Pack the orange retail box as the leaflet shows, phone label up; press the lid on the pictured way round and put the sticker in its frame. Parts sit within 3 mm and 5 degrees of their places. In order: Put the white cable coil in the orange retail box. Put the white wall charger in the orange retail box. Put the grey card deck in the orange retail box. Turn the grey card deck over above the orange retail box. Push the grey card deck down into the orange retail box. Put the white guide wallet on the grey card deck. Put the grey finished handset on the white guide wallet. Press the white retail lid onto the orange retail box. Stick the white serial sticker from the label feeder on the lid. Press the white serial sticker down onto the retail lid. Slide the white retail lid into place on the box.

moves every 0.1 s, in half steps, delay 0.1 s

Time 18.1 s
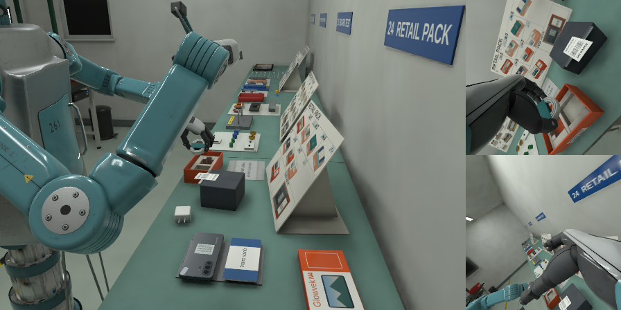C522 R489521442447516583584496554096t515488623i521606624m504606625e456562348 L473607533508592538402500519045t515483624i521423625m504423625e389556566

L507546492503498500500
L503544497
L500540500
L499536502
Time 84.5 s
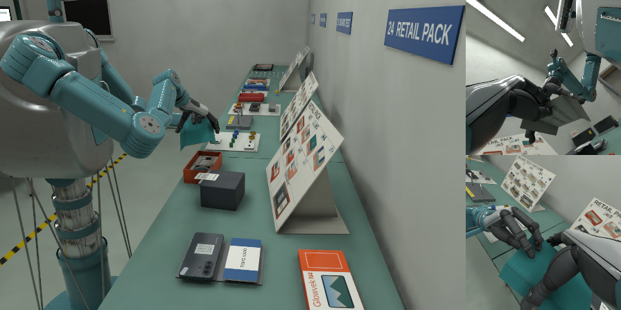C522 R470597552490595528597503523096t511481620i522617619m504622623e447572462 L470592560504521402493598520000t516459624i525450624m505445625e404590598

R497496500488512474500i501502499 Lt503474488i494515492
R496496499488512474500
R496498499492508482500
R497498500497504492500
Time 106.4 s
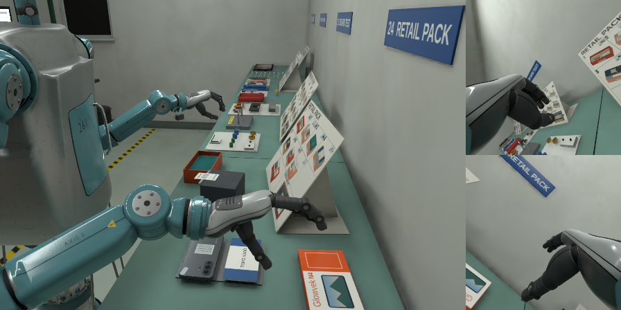C522 R528584366572569500569428499096t515491624i521602625m504603625e414584330 L490584566562569536440572466022t515472624i521434625m504434625e383598517

hold
L504502474509514511500t500505500i500496500m500496500
L509504447520530520500t500510500i500490500m500490500
L512504431525542527500t500515500i500485500m500485500
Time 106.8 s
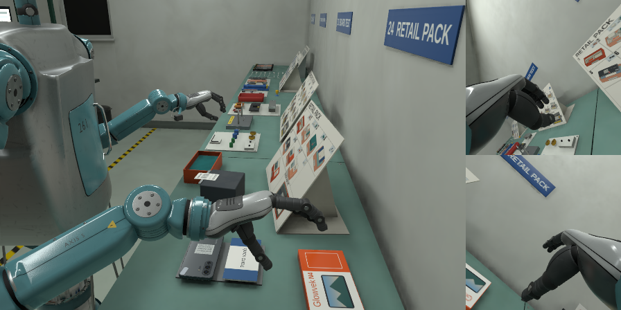C522 R528584366572569500569428499096t515491624i521602625m504603625e414584330 L491585562561571535434570474026t515474625i521432625m504432625e382597519

L514506422528546532500t500518500i500483500m500483500
L515508412529548533500t500519500i500482500m500482500
L514510407528550532500t501515500i500486500m500486500
L514512404524548531500
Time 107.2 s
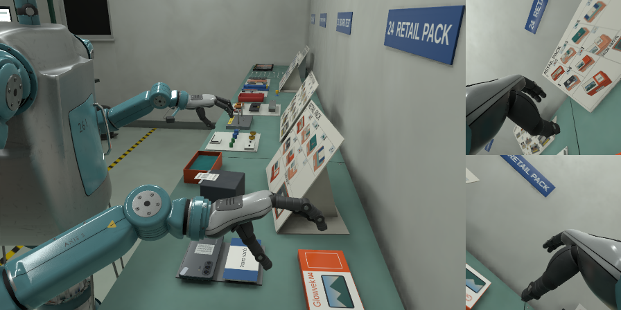C522 R528584366572569500569428499096t515491624i521602625m504603625e414584330 L493586545555578531417554512068t515494625i521411626m504412625e379588537

L514514404519544530500
L515514415513534525500
L513512427509528521500
L514514420504526520500
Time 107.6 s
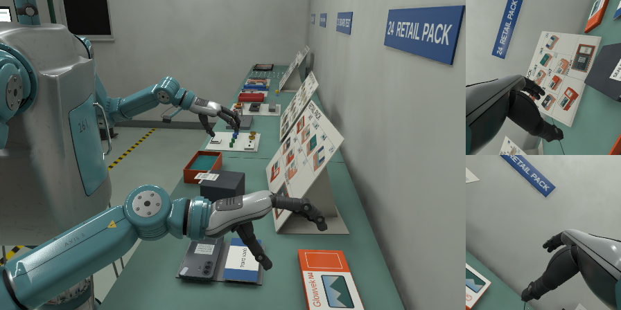C522 R528584366572569500569428499096t515491624i521602625m504603625e414584330 L496590525547584527416533542079t516501625i521406626m504406625e389580550

L514518410503526521500
L517520401503524521500
L517520401500520521500
L517522401497516519500
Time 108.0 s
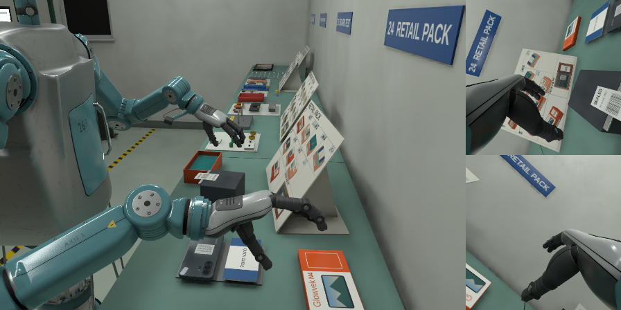C522 R528584366572569500569428499096t515491624i521602625m504603625e414584330 L500594506538590522421519558080t516501625i521406626m504406625e405581548

L517524401496512517500
L517526401494508516500e558528426
L517528401493502515500e549526421
L515528400490498515500
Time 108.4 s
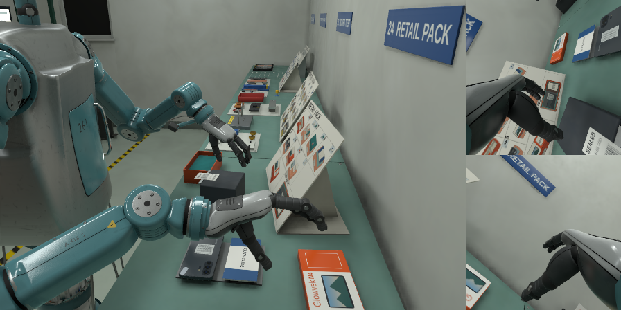C522 R528584366572569500569428499096t515491624i521602625m504603625e414584330 L503600484527595516423511563080t516501625i521406626m504406625e421586535

L517530401488492514500
L515532402490486512500
L515532402490480512500e535502432
L515534402488472511500e541490446
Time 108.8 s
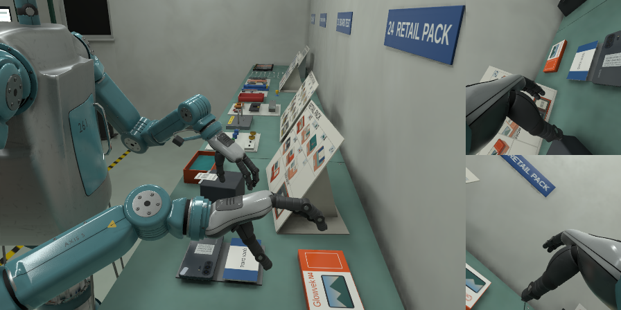C522 R528584366572569500569428499096t515491624i521602625m504603625e414584330 L507607462516598510418507556079t516501625i521406626m504406625e429590517

L516536405488466511500e530494431
L517538407488460511500
L514538407488458511500e514494404
L511536417489460509500e523482427
